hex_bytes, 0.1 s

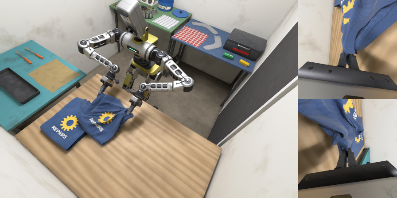R -281 942 738, -47 54 -70, -30 -84 -45, 7. L -61 943 571, -47 54 -70, 31 84 45, 8. Base. Camera 1841, 7 80 60, 100 -8 0

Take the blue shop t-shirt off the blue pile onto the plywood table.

8608037F1800800800F1379A7F37F1800800800F09800800800
